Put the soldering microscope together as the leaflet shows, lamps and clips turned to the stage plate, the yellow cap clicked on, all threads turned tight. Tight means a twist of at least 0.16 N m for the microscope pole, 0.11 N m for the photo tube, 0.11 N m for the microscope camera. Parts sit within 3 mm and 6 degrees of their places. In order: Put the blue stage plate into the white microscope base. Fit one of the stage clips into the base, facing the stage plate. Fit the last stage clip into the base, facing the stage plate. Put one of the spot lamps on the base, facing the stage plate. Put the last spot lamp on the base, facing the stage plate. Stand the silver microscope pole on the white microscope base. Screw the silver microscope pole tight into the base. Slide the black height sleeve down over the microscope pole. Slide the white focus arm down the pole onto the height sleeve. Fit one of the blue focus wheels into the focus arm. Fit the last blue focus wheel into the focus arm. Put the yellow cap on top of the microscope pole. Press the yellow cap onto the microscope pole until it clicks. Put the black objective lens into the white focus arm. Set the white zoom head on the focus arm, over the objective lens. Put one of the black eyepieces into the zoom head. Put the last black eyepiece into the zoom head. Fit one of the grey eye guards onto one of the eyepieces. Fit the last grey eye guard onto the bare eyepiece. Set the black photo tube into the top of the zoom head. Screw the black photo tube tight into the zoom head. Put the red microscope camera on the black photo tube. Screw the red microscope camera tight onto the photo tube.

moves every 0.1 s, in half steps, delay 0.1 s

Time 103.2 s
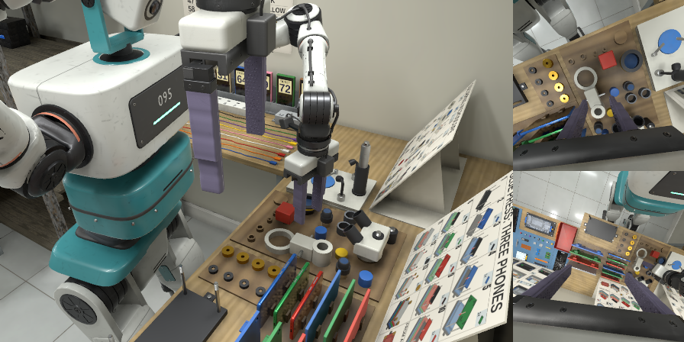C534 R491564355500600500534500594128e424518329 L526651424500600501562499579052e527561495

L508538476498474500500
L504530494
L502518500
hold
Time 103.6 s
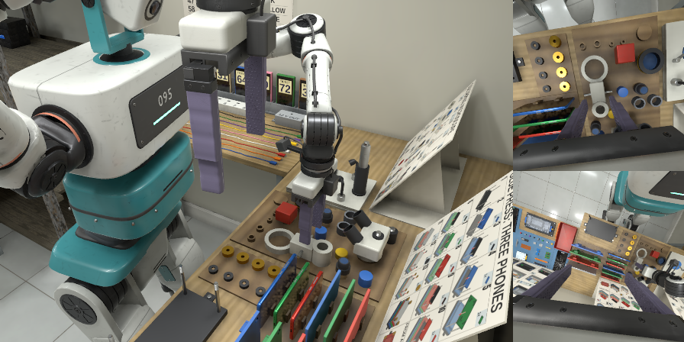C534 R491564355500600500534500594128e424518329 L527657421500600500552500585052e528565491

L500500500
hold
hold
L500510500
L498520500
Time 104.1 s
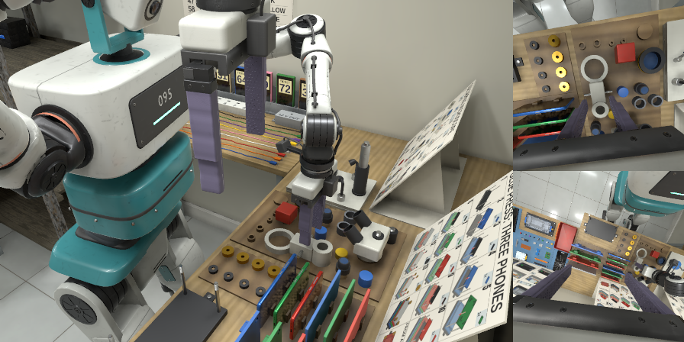C534 R491564355500600500534500594128e424518329 L527658421500600500552500585052e528565491

L498532502500498500500
L500536502
L500530500
L500520500
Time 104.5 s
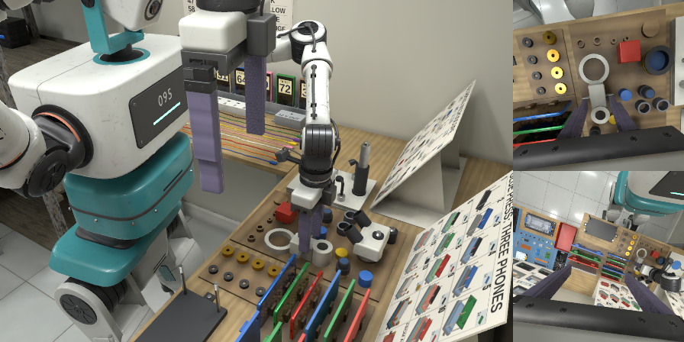C534 R491564355500600500534500594128e424518329 L527665421500600500552500586052e529569490

L500510500
L500504500
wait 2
L500500500500500500472
hold
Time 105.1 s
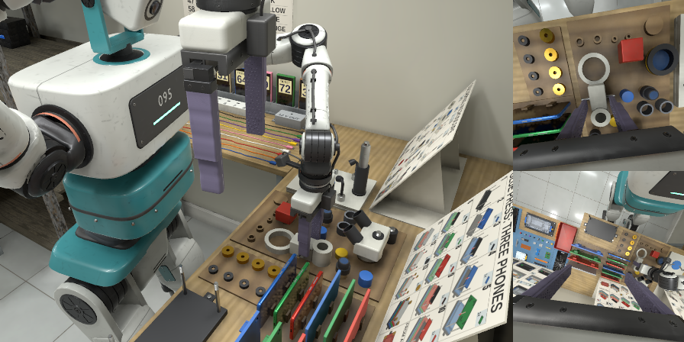C534 R491564355500600500534500594128e424518329 L527666421500600500552500586052e529570490

hold
hold
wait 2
L500492500
L500476500
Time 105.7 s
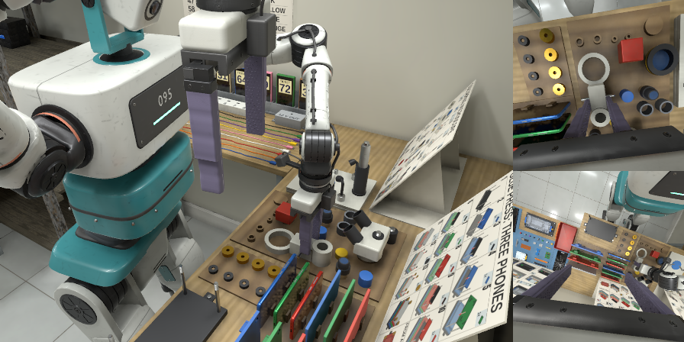C534 R491564355500600500534500594128e424518329 L527666421500600500552500586038e529570490

L502448502e496468512
L506424510e492452520
L514404522
L522396542
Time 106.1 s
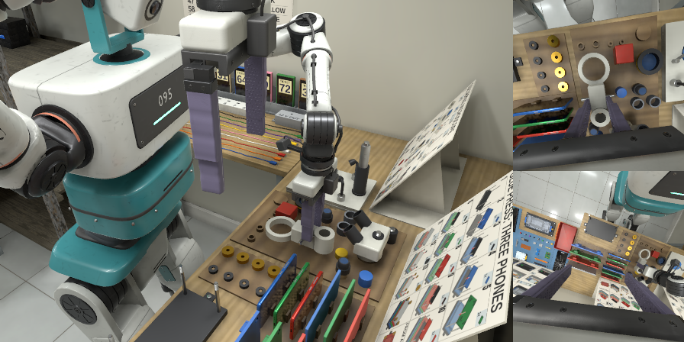C534 R491564355500600500534500594128e424518329 L529652423500600500552500586038e528562495

L533398560
L541408574
L547420581e473472578
L551430589e471480576
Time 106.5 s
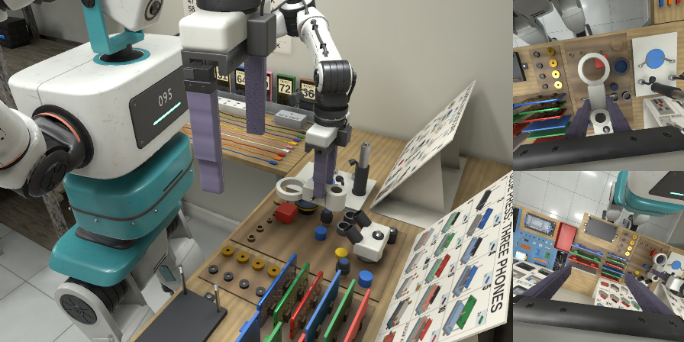C534 R492564355500600500534500594128e424518329 L537632438500600499552501586038e523554512

L553438595e469490574
L555446597e469498568
L557454599e471504560
L557460601e471508556
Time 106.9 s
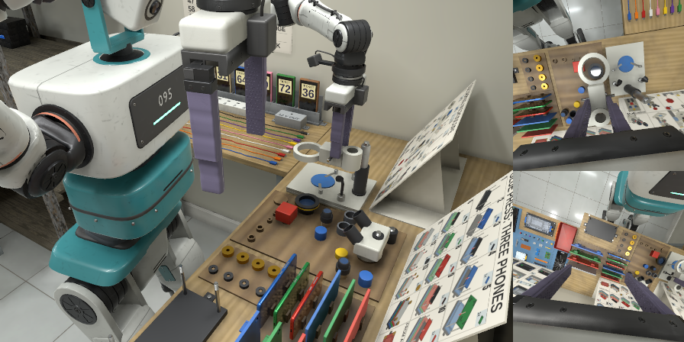C534 R492564355500600500534500594128e424518329 L549620459500600499552501586038e516554527

L555470599e475510546
L553482593e478510536
L543500575e484512526
L531520552e490514518
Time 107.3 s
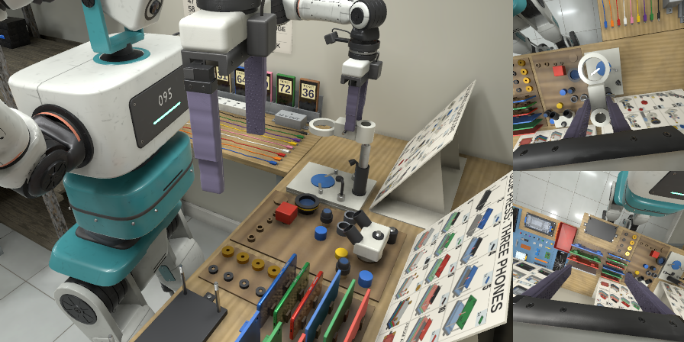C534 R492564355500600500534500594128e424518329 L560617479500600499552501586038e511557536

L516530530
L508528512
L502518502
L498506498
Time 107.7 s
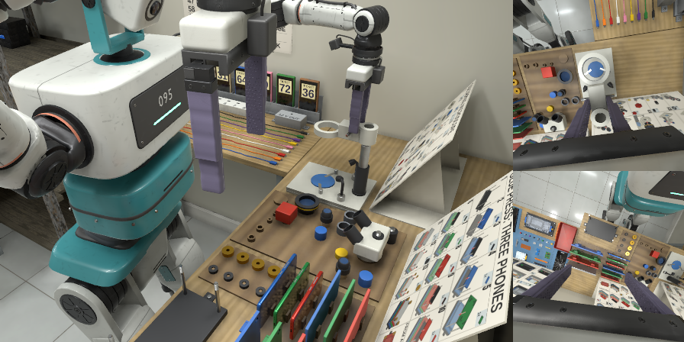C534 R492564355500600500534500594128e424518329 L563623483500600500552500586038e511559537

L498500498
hold
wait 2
L500498500
L500502498
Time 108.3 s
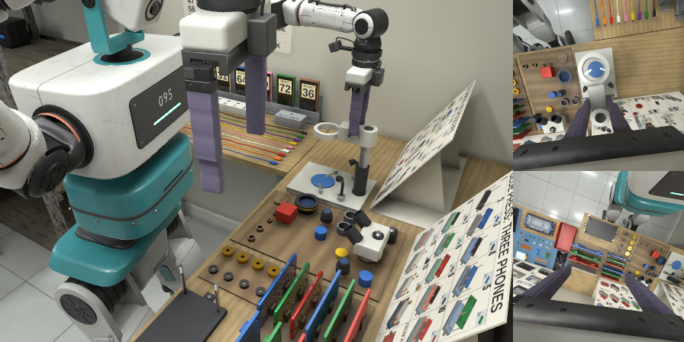C534 R492564355500600500534500594128e424518329 L562623483500600500552500586038e511559537

L500504498
L498504500
L498502500
L498502500
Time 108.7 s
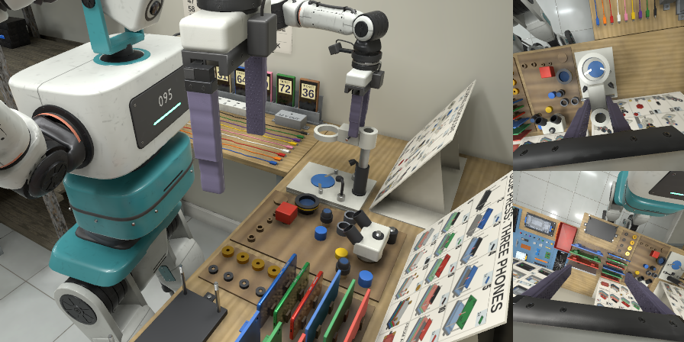C534 R492564355500600500534500594128e424518329 L562625483500600500552500586038e511560538

L500502500
L500502500
L500500500
hold
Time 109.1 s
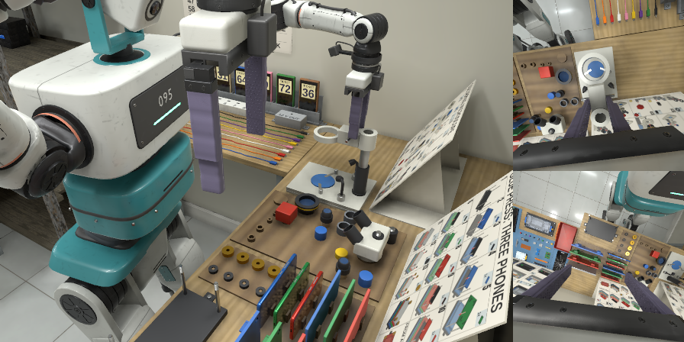C534 R492564355500600500534500594128e424518329 L563626483500600500552500586038e511560538

L498498500
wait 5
L498496498
hold
hold
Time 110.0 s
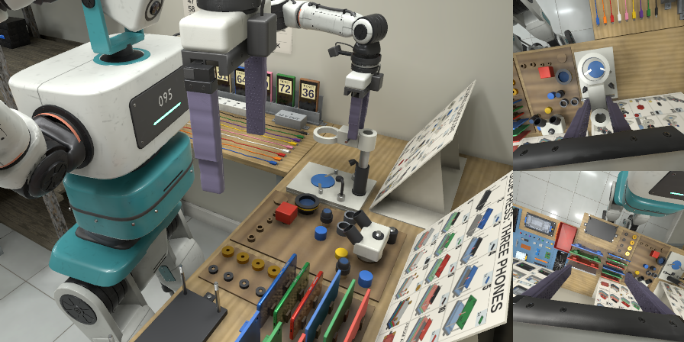C534 R492564355500600500534500594128e424518329 L562626483500600500552500586038e511560538

L500508500
L498522500
L498538500
L498544500
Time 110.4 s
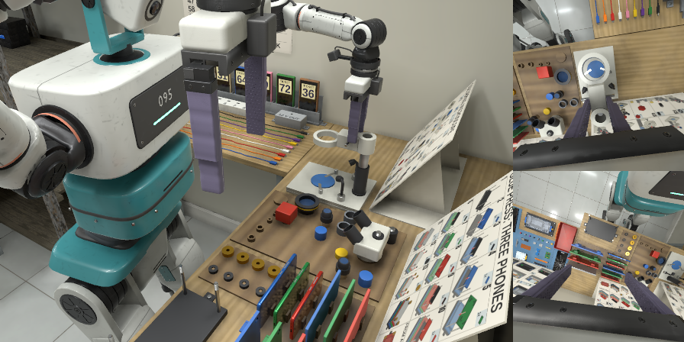C534 R492564355500600500534500594128e424518329 L562631483500600500552500586038e511562538

L498544500
L500536500
L498524500e502500498
L500514498
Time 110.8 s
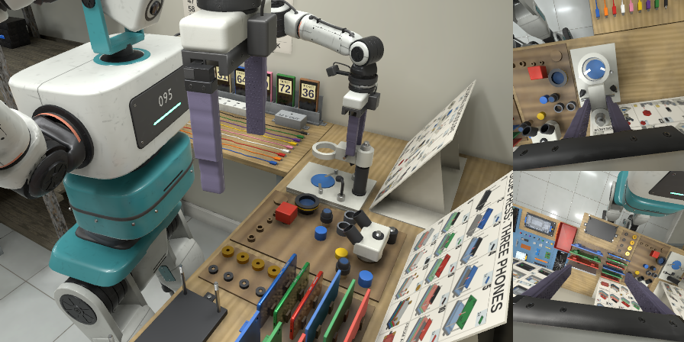C534 R492564355500600500534500594128e424518329 L562640483500600500552500586038e512565538

L500504498
L498500500
hold
hold
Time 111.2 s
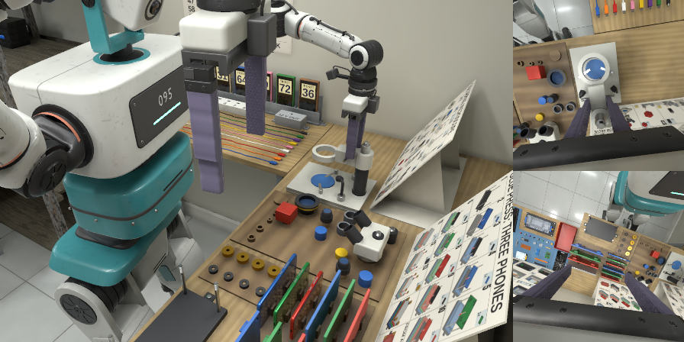C534 R492564355500600500534500594128e424518329 L562641483500600500552500586038e512565538

L498500500500500500514
hold
hold
hold
L500500500
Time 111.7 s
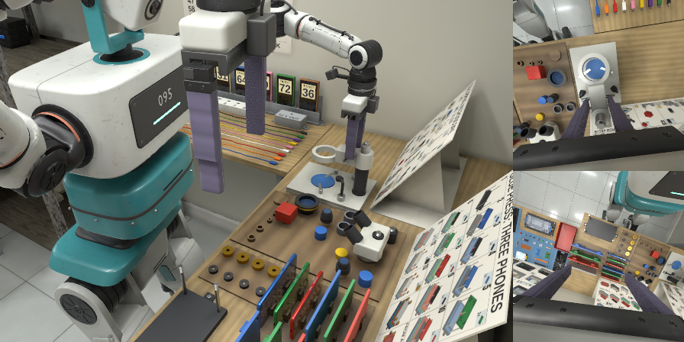C534 R491564355500600500534500594128e424518329 L562641483500600500552500586052e512565538

hold
L500492500
L500478500
L500460496502496498500
L496444490504488494500
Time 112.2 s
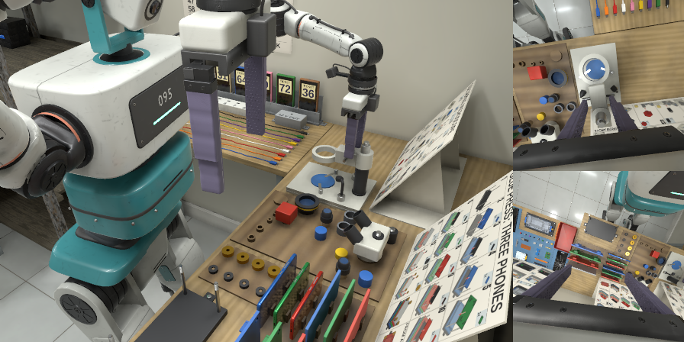C534 R491564355500600500534500594128e424518329 L562638482500600500551500586052e512563538

L486448472506478488500
L473468450506472484500
L461494430508464480500e516472468
L453518419508454474500
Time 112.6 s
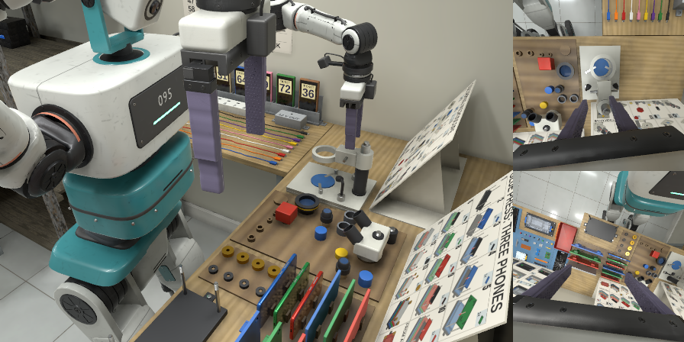C534 R491564355500600500534500594128e424518329 L558629475510599505535492593052e513558534

L451536411506448468500
L451548411502446466500
L453554413498448464500
L453560417496448464500e542502363
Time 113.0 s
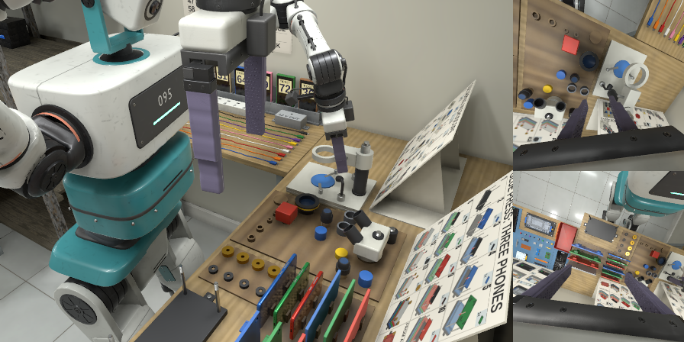C534 R491564355500600500534500594128e424518329 L547637456530594517495484599052e523555513

L457564425494452464500
L461568430492458466500
L469568446492466472500
L482562464494476478500
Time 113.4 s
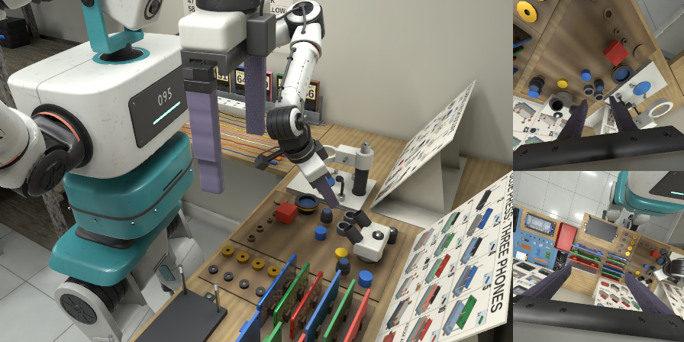C534 R491564355500600500534500594128e424518329 L538651440546585526460494591052e528562484

L492552482494486486500e499538450
L496538494e500522480
L500522498e500512494
L500510500
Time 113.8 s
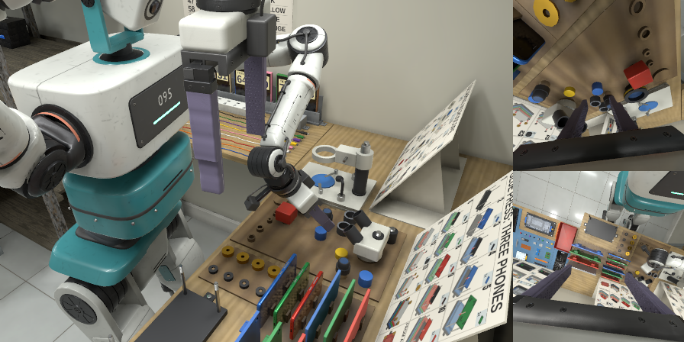C534 R491564355500600500534500594128e424518329 L537661436551581528451500587052e528569476

hold
hold
hold
hold
L500510502500500500490
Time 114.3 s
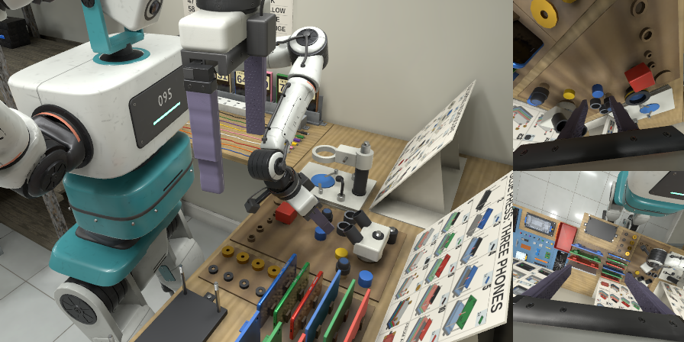C534 R491564355500600500534500594128e424518329 L537662436551581528452500588052e528569477

L502520502
L502532502
L500538500
L500532500
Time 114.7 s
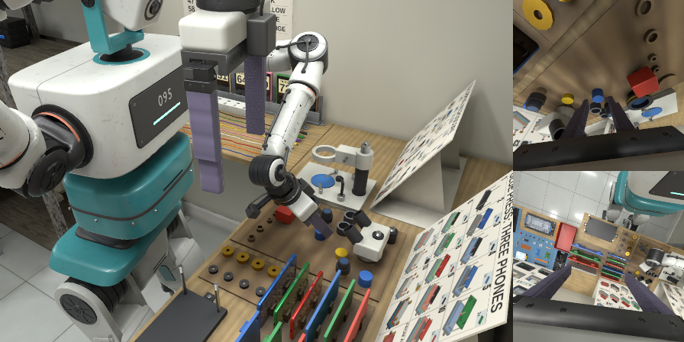C534 R491564355500600500534500594128e424518329 L537668437551581528452500587042e528573476

L500522500e500522498
L500510500e502514506
hold
hold
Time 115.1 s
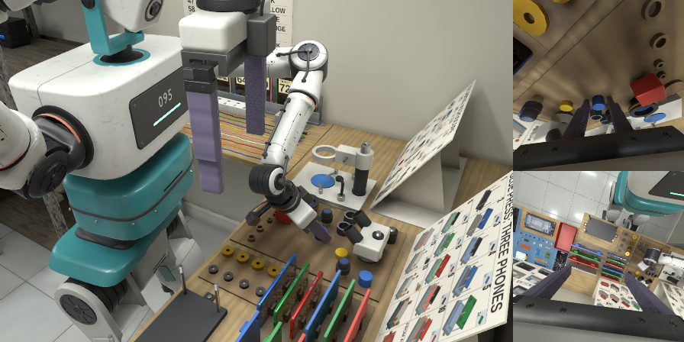C534 R491564355500600500534500594128e424518329 L537671437551581528452500588042e528576476

hold
hold
L500500500500500500475
hold
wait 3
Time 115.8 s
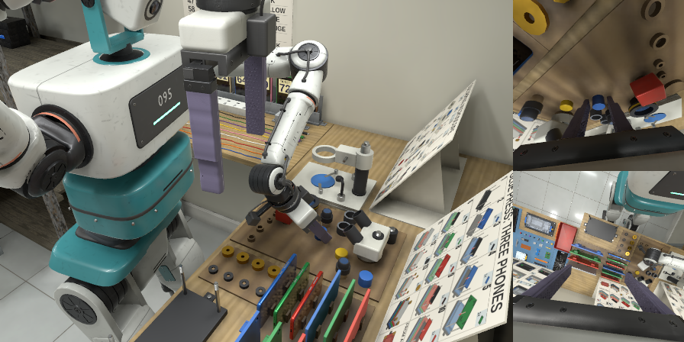C534 R491564355500600500534500594128e424518329 L537671437551581528452500588034e528576476

hold
L500498500
L500486500504502500500
L500472502508508502500
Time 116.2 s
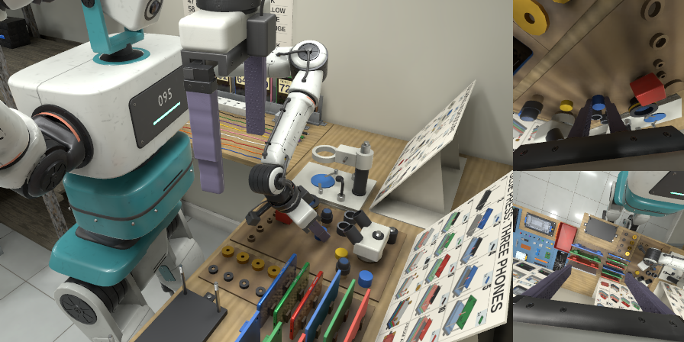C534 R491564355500600500534500594128e424518329 L537670437551581529452499588029e528575476

L502460502520524506500
L504450506534540510500
L504442512548552513500
L504440516556560515500e488444480
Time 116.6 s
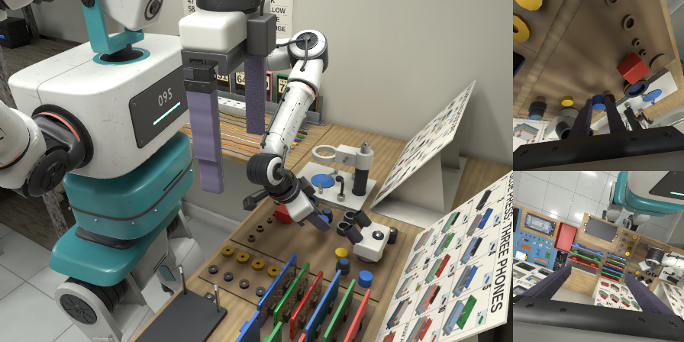C534 R491564355500600500534500594128e424518329 L537660438554578533478475594029e527567474

L508446524560562519500e486446482
L510452532562560521500
L512460538564558523500
L515468544564558525500
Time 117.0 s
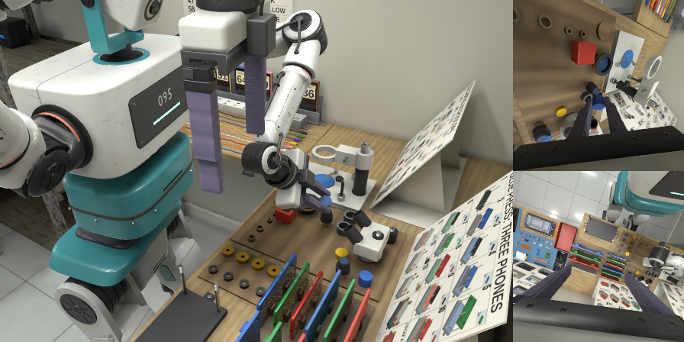C534 R491564355500600500534500594128e424518329 L540649444560569540526436572029e524557472

L519476548564556525500
L521482550566552527500
L523486550568550529500e490478492
L525490552568550529500
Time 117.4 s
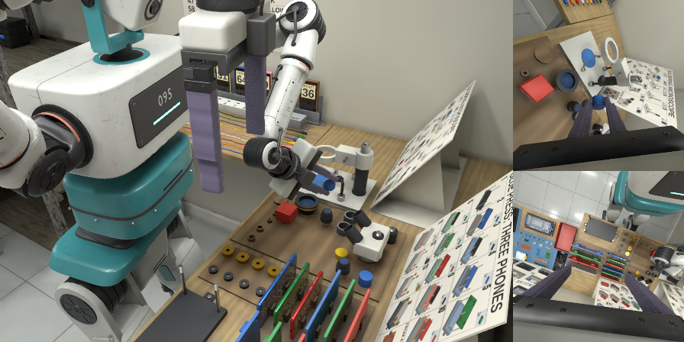C534 R491564355500600500534500594128e424518329 L544645455564560548560422518029e523552472

L527492552564546531500
L529494552560540529500
L527494548550532525500
L522496540540524520500e508508522
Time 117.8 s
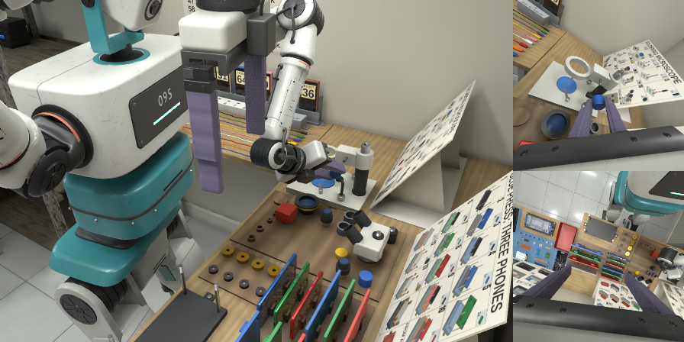C534 R491564355500600500534500594128e424518329 L550643466568552553572440466029e522549473

L516498530522512510500e512512530
L514500524508504504500
L508500514
hold
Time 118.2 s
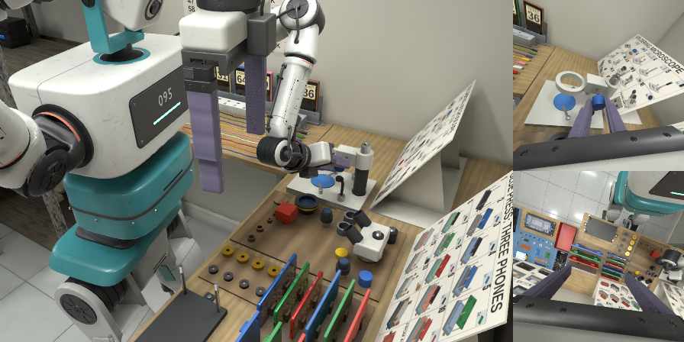C534 R491564355500600500534500594128e424518329 L553643471568550554573448455029e523550478

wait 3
L500500502
L502498504500498500500
L504498508
L504498508e504506516
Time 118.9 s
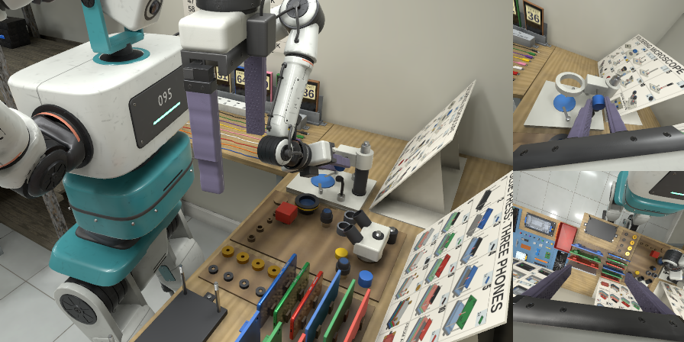C534 R491564355500600500534500594128e424518329 L553643472568550554573448456029e523550479

L504500508e506512520
L504500506e506512518
L504500506500498498500e506510514
L504500506
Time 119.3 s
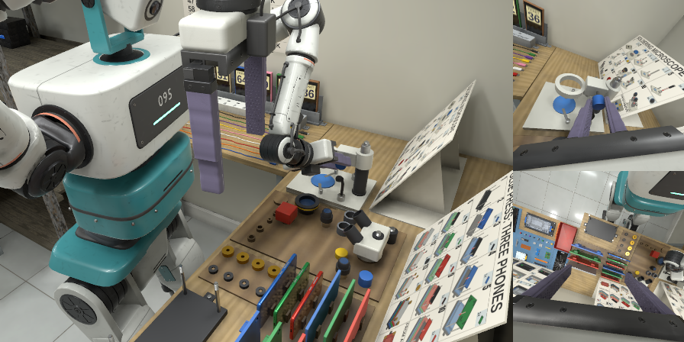C534 R491564355500600500534500594128e424518329 L554643474567550555574448456029e525552483

L504500504
hold
hold
hold
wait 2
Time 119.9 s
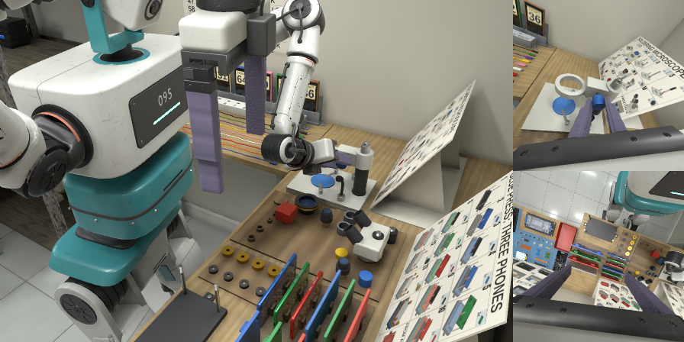C534 R491564355500600500534500594128e424518329 L555643474567549555574448457029e525552483

L504500508500504500500
L508500514
L508500516500504500500
L506500514500504500500e502502526
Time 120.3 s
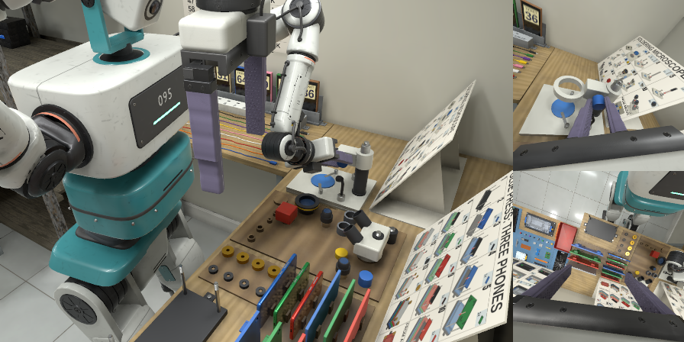C534 R491564355500600500534500594128e424518329 L556643477569549553572448455029e525552486

L504500510e504506526
Le502504510
hold
hold
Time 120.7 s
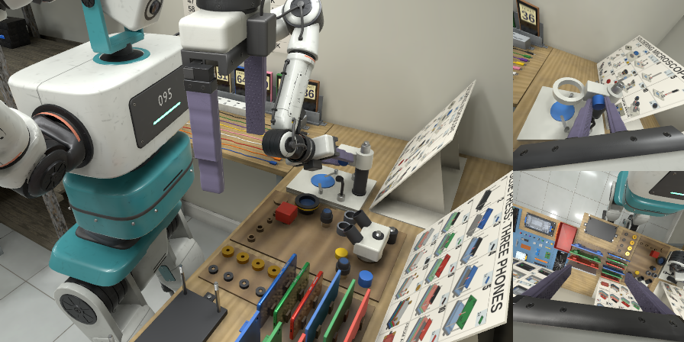C534 R491564355500600500534500594128e424518329 L556643478569550553572448454029e525552489

hold
L500500500500500500513
hold
hold
hold
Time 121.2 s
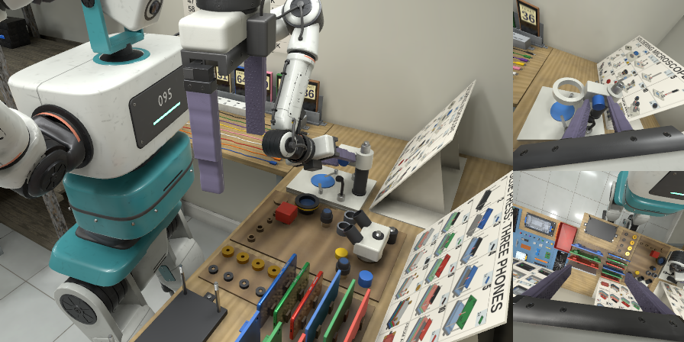C534 R491564355500600500534500594128e424518329 L556643478569550553572448455042e525552489

L498498498
L488492490
L476482478498500500500
L460472460486496496500
L451466441472492490500
